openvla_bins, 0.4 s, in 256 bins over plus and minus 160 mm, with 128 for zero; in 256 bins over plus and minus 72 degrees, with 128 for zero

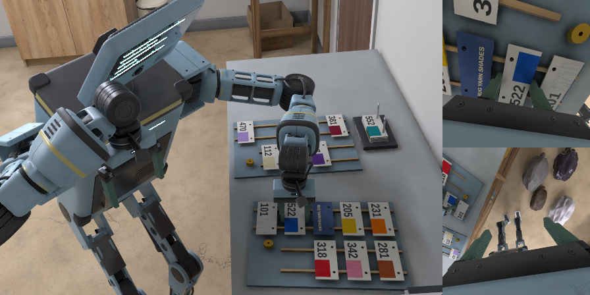R -178 83 1135, 9 80 59, -71 47 -52, 110. L 206 194 1501, 9 80 60, -99 2 14, 55. Base. Camera 1088, -9 -80 -59

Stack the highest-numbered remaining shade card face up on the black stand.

128 128 128 128 128 128 255 150 86 130 128 127 128 109 128 128 128
